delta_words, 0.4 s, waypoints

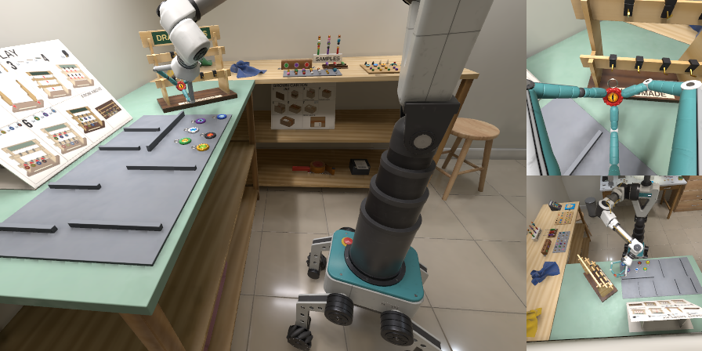R -316 239 917, -43 58 69, 89 39 23, 28, tips 0 -20 165, 17 10 165, -19 11 166. Base. Camera 1143, -3 58 82, 100 5 0

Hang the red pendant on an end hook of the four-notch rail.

R left 13 up 2 away 18 tipaway 3 cw 5 tipleft 4 close 15t500518490i478487486m522484485 B500500500
